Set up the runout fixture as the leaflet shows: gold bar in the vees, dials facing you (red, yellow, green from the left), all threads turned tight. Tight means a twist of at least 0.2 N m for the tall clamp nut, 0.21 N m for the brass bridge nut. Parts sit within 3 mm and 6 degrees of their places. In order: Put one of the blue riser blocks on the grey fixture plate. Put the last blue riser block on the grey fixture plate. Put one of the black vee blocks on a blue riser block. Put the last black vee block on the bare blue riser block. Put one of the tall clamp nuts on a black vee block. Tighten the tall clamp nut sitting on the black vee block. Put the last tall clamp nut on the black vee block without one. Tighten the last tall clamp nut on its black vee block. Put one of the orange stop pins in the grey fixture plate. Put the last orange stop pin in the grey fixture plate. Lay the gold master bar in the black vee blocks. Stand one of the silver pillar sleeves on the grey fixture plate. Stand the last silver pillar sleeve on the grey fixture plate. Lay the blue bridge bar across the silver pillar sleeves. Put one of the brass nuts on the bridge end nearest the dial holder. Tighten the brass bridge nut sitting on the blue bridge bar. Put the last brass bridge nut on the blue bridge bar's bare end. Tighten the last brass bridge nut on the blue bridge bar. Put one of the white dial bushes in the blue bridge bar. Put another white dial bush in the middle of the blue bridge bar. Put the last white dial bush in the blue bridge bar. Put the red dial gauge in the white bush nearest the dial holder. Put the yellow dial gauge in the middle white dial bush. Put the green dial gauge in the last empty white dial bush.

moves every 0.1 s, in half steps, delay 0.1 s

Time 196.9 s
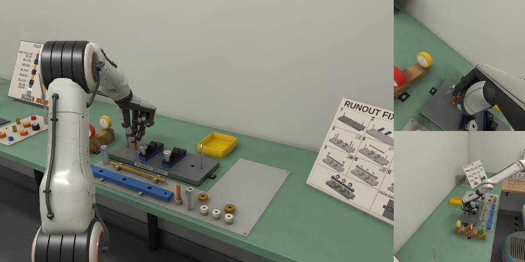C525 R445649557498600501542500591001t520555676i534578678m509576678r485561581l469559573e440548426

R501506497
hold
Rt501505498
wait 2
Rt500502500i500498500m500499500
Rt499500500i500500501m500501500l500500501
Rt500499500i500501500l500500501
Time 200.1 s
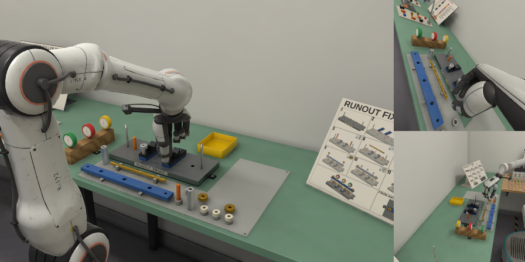C525 R479636494499600502488498599017t521548677i534585678m509586678r486557593l470556584e436539379

R545512422496480502500
R535520439494484502500
R522532460494490501500
R511528480
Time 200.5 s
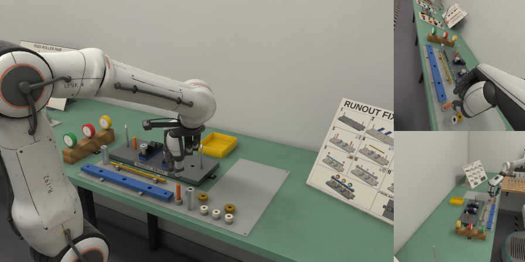C525 R487639480499600502475498597017t521548677i534585678m509586678r486557593l470556584e433540379

R503514492
hold
hold
hold
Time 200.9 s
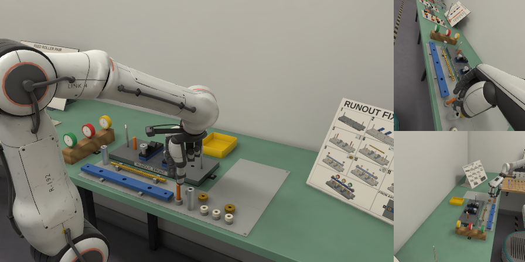C525 R488642478499600500474500597017t521548677i534585678m509586678r486557593l470556584e434539380

hold
hold
R500500500
hold
R500500500
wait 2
R502514499
R502528499
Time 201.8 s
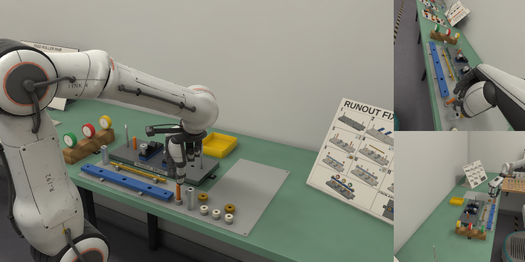C525 R488642478499600500474500597017t521548677i534585678m509586678r486557593l470556584e434539380

R499532498
R499528498
R500520500
R500514500
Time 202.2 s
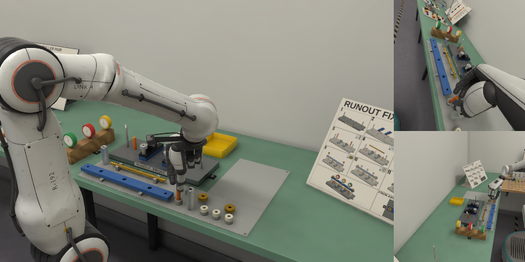C525 R488648478499600499474500597017t521548677i534585678m509586678r486557593l470556584e436539382

hold
R499502498
hold
Rt500506500i500495500m500495500
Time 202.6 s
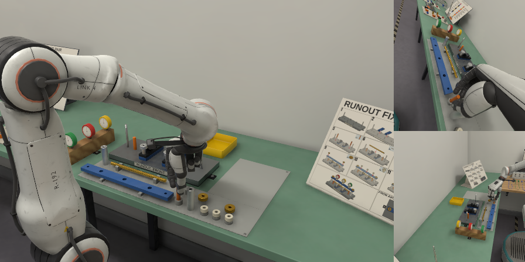C525 R488650478499600500474500597017t521548677i534585678m509586678r486557593l470556584e437539383

hold
Rt500506500i500495500m500495500
Rt500505500i500495500m500495500
Rt500505500i500495500m500495500
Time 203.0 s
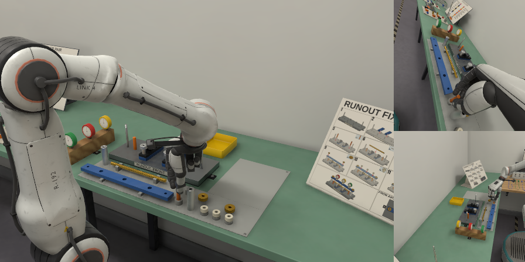C525 R488650478499600500474500597006t521554677i534580678m509581678r486557593l470556584e437539383

Rt500501500i500494500m500498500
Rt500504498i499499499m500499499
Rt501509497i498498499m500497498r500501497l501501497
R500490500r500500496l501501496
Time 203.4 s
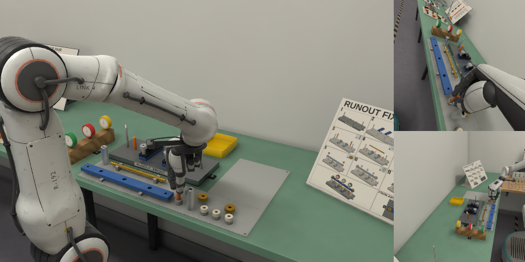C525 R488650478499600500474500597001t521555677i534576679m509578678r486557593l470556584e437539383

R500472500i499496499r500500496
R503456512r500500496l501501497
R508446534r500500496l500501497
R515450561i499496498r499501496l500501497
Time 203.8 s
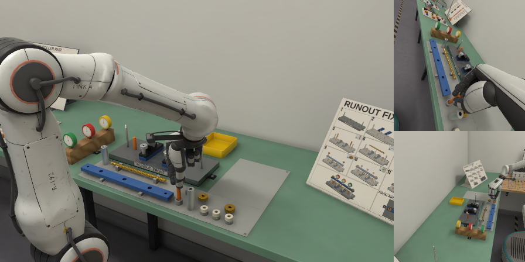C525 R488645479499600500474500597000t521557677i534578679m509578678r486557588l470557580e436539382

R519468581r499501496l500501497
R521488591
R523496595r500501497l500501497
R521498595
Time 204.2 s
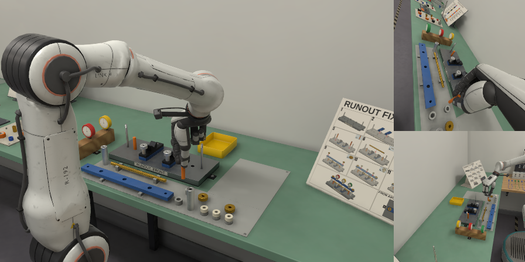C525 R491638493499600499474501597000t521557677i534578678m509578678r486558584l469558576e444539391

R522500597
R520506589r500502499l500500499
R519512576
R514520559
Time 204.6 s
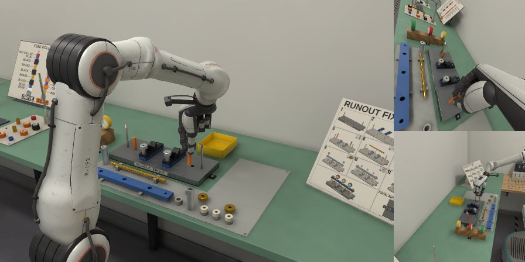C525 R496638516499600498474502596000t521557677i534578678m509578678r486559581l469559574e455542406

R508528534
R504524514
R501510502
hold
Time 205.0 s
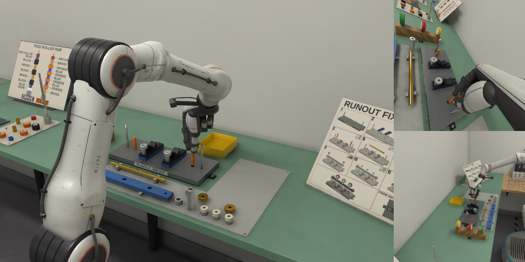C525 R499643526499600498474501596000t521557677i534578678m509578678r486560581l469559573e459545414

hold
hold
R501502497504500500500
R501506493509500501500
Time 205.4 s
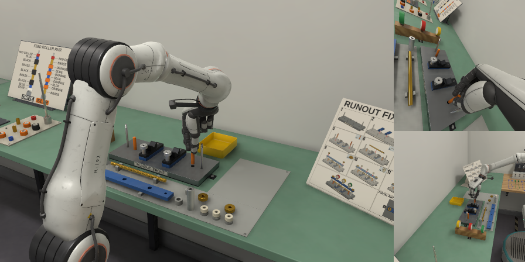C525 R498644526499600499474500597000t521557677i534578678m509578678r486560581l469559573e459545414

R501508493509500501500
R500508496
R499508498
R499508498
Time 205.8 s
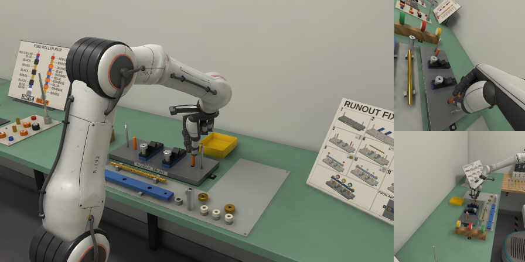C525 R499646525499600504474496596000t521557677i534578678m509578678r486560581l469559573e459545413

R499498498
hold
hold
R501498497
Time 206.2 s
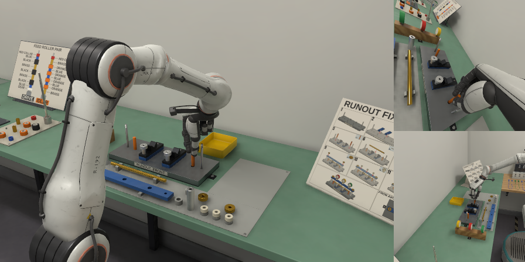C525 R499646525499600504474496596000t521557677i534578678m509578678r486560581l469559573e459545413

hold
hold
R499490498
R499484498
